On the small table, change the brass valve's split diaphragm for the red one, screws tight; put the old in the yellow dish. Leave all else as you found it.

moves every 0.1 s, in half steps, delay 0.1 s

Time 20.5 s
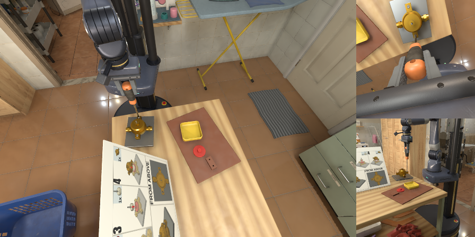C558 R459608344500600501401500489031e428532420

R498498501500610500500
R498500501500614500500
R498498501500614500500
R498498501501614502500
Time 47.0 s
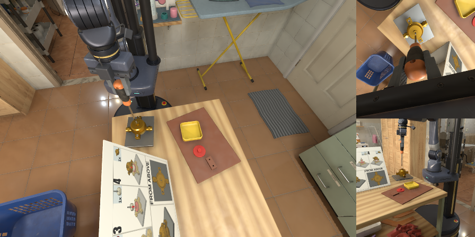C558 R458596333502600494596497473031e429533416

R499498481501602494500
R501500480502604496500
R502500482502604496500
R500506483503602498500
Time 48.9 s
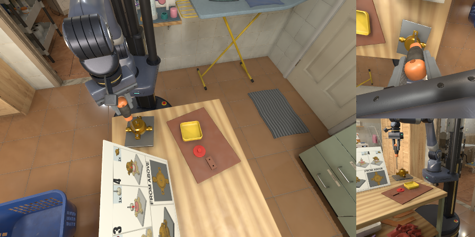C558 R460602322499600501419500441031e433538401

hold
R498502501500478500500
R498504501500452500500
R497508502500432500500
R498508504500420500500
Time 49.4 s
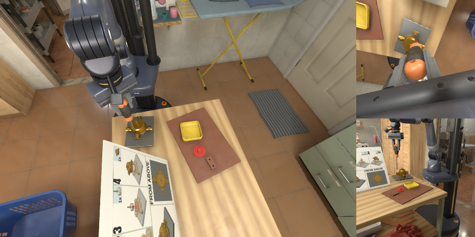C558 R460602322499600501431500428031e433538401

R500508503502416499500
R498510501502418499500
R497516500500444500500
R497518502500474500500
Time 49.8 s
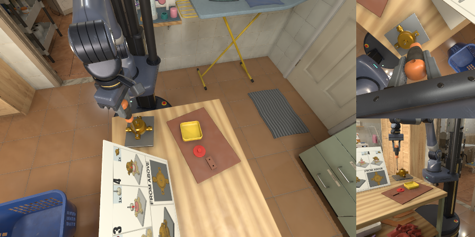C558 R460605322498600501486501401031e433538401

R498518504500490500500
R498514501500490500500
R498508501500452500500
R498504501500408500500
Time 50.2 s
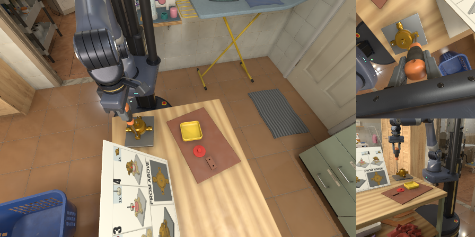C558 R460609322498600500500500400031e433538401

R498504501500388500500
R498504501500386500500
R498504501502386499500
R498504501502386499500
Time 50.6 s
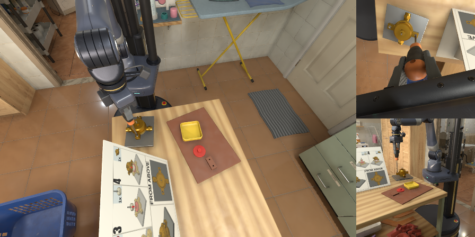C558 R460609322498600499570500429031e433537402

R498504501500386500500
R498504501500386500500
R498504501500386500500
R498504501500386500500
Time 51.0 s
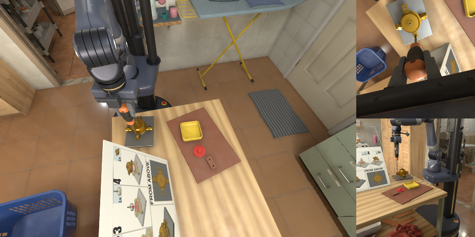C558 R460609322500600498600500497031e433537402

R498504501500386500500
R498504501500384500500
R498504501500386500500
R498504501500386500500
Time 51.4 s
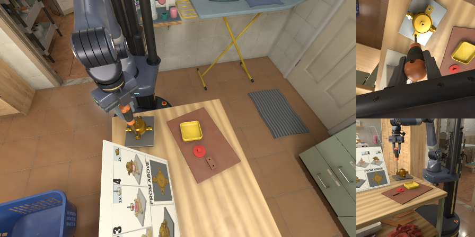C558 R460609322501600498558501582031e433537402

R498504501500386500500
R498504501500384500500
R498504501500384500500
R498502501500386500500
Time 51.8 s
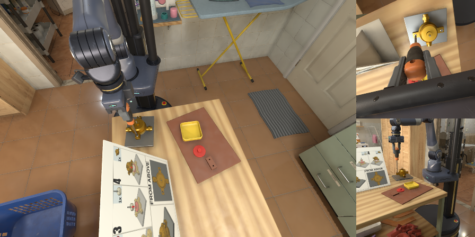C558 R460609322502600500474501597031e433537402

R498504501500384500500
R498504501500384500500
R498504501500386500500
R498502501500394500500
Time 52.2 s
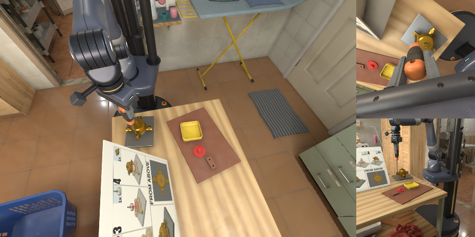C558 R460609322502600501409501542031e433538401

R498504501500434500500
R498504501500476500500
hold
hold
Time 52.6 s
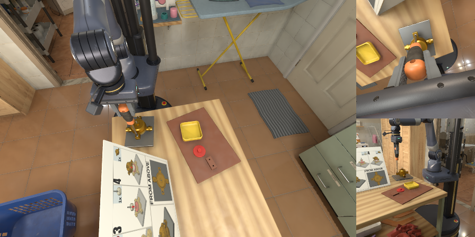C558 R460609322501600502400501492031e433538400

R498496501500506500500
R498490501500520500500
R498488501500558500500
R498494501500594500500
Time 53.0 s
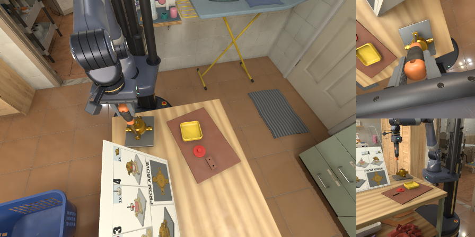C558 R460608322501600502400501498031e433538401

R498498501500610500500
R498498501500614500500
R498498501501614502500
R500498503501612502500
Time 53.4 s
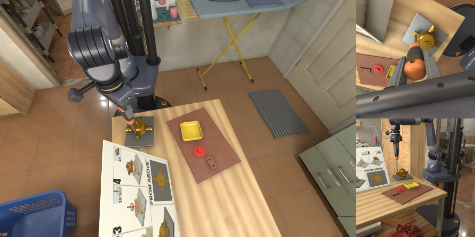C558 R460607322502600501421501562031e433537401

R500498503500614500500
R498498501498614501500
R497500500498614501500
R498500501500614500500
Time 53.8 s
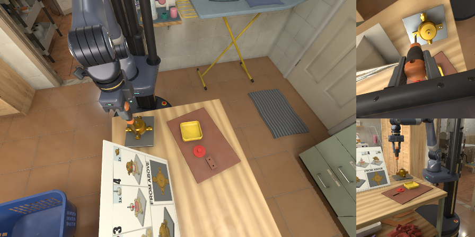C558 R460607322502600499506501600031e433537402

R498498501500616500500
R498498501500616500500
R498498501500614500500
R498498501500614500500
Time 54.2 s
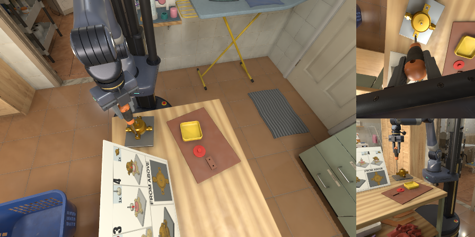C558 R460607322500600498581501559031e433537402

R498498501500614500500
R497498502500614500500
R497498502500614500500
R498498501498614501500
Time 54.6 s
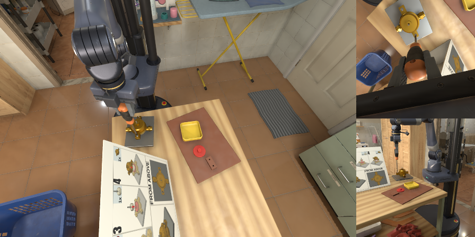C558 R460607322499600499597501476031e433537402

R498500501498614501500
R500500503500614500500
R500498503500614500500
R498498501500606500500
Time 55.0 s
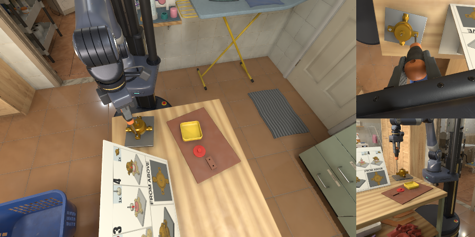C558 R460607322498600500544501410031e433538401

R497504502500564500500
R497510502500514500500
R498508501500456500500
R498504501500408500500
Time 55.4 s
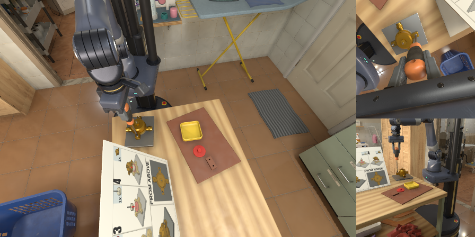C558 R460609322498600501497501400031e433538401

R498502501500388500500
R498502501500384500500
R498502501500382500500
R498502501500382500500
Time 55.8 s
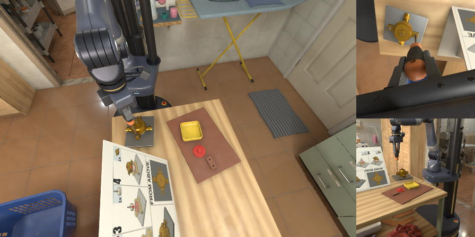C558 R460609322498600499559500419031e433537401

R498502501500382500500
R498502501502382499500
R498502501502382499500
R498502501500384500500
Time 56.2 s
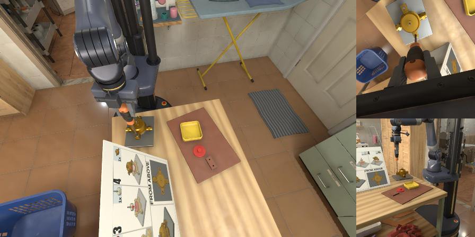C558 R460609322500600498600500506031e433537402

R500502503500384500500
R498502501500382500500
R498502501500382500500
R498502501500382500500
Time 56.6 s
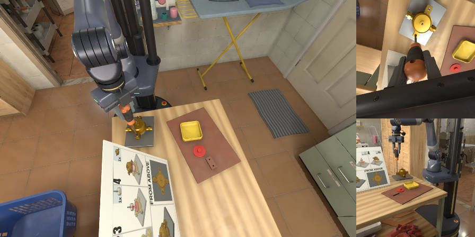C558 R460608322501600498559501580031e433537402

R498502501500384500500
R498502501500384500500
R498502501500382500500
R498502501500382500500
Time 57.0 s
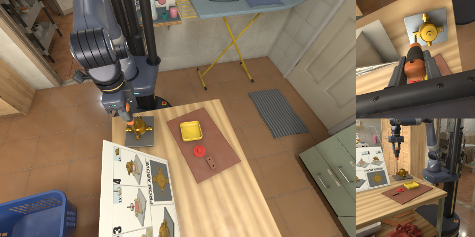C558 R460608322502600500476501597031e433537402

R498502501500384500500
R498502501500382500500
R498502501500382500500
R498502501500392500500
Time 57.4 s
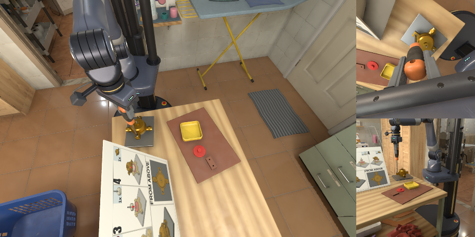C558 R460608322501600501409501542031e433538401

R497502502500432500500
R497502502500476500500
hold
hold
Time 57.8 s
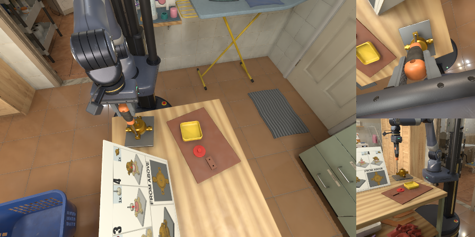C558 R460608322500600502400501492031e433538400

R498496501500504500500
R498490501500518500500
R498490501500556500500
R498494501500594500500
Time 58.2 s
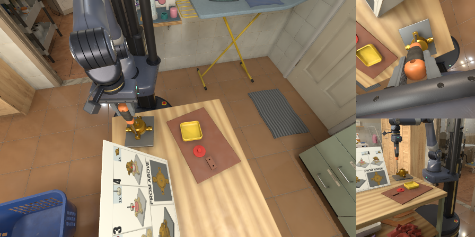C558 R460607322501600502400501504031e433538401

R498496501500612500500
R498498501500614500500
R498498501500614500500
R498498501501614502500
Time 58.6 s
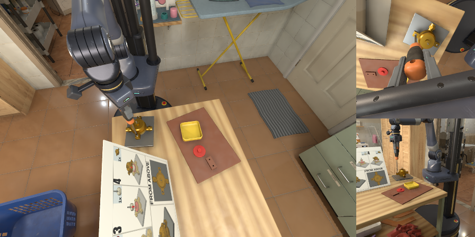C558 R460607322502600501428501569031e433538401

R500500503501612502500
R500500503498612501500
R498498501498616501500
R497498500500614500500
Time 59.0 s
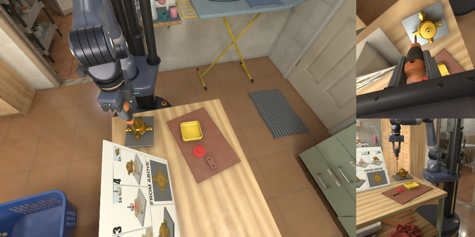C558 R460607322501600499517501598031e433537402

R497498500500614500500
R498498501500614500500
R500498503500614500500
R498498501500614500500
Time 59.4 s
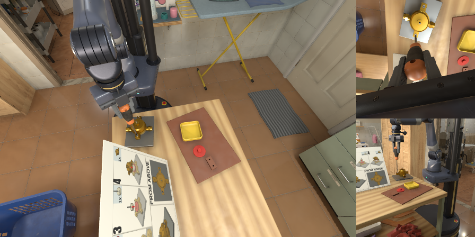C558 R460607322500600498581501559031e433537402

R497498502500614500500
R497498502500614500500
R498498501498614501500
R498500501498612501500
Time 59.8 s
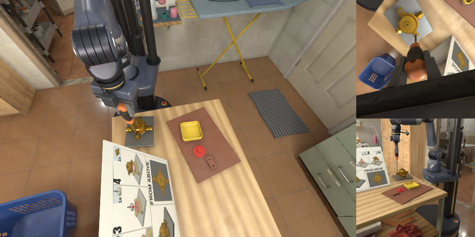C558 R460607322499600499594501465031e433537402

R500500503500614500500
R500498503500614500500
R498498501500614500500
R497500502500604500500
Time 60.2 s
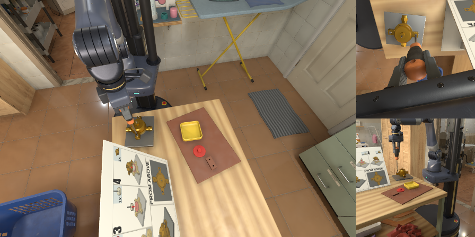C558 R460607322498600500534501406031e433538401

R497506502500566500500
R498510501500514500500
R498506501500456500500
R498504501500408500500
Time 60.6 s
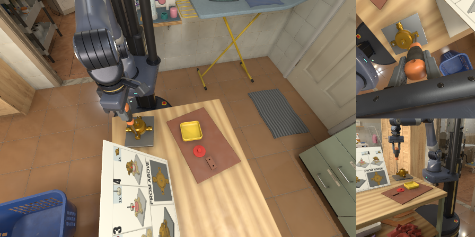C558 R460608322498600501502501400031e434538401

R498502501500388500500
R498502501500384500500
R498502501500382500500
R498502501500382500500
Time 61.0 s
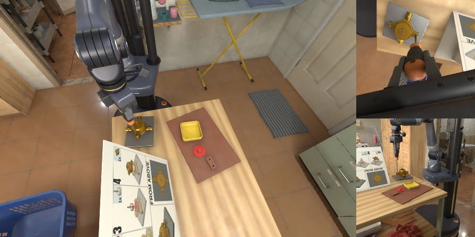C558 R460608322498600499575500434031e433537401

R498502501502384499500
R498502501502384499500
R498502501500382500500
R498502501500382500500
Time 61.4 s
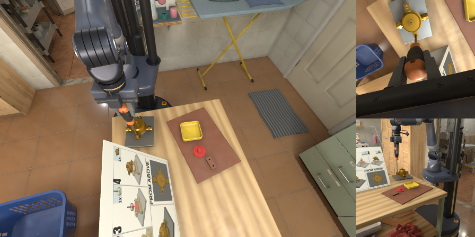C558 R460608322500600498600501505031e433537402

R498502501500382500500
R498502501500382500500
R498502501500382500500
R498502501500382500500
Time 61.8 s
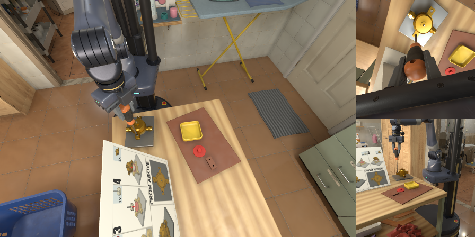C558 R460608322501600498550501586031e433537402

R498502501500382500500
R498502501500384500500
R498502501500384500500
R498502501500382500500
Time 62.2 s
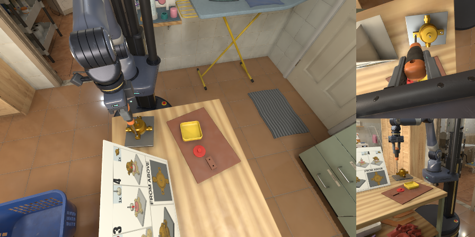C558 R460608322502600500465501594031e433537402

R498502501500384500500
R498502501500384500500
R497502502500382500500
R497502502500388500500
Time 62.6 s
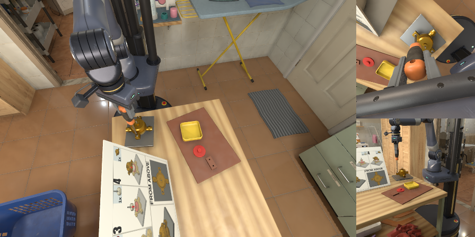C558 R460608322501600501406500533031e433538401

R498502501500432500500
R498502501500476500500
hold
hold
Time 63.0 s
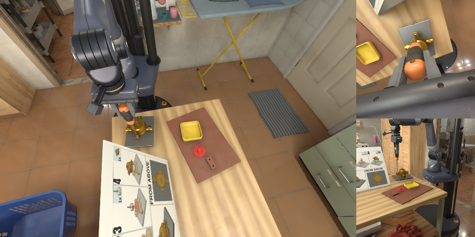C558 R460608322500600502400500492031e433538400

R498496501500504500500
R498490501500518500500
R498490501500556500500
R498494501500594500500
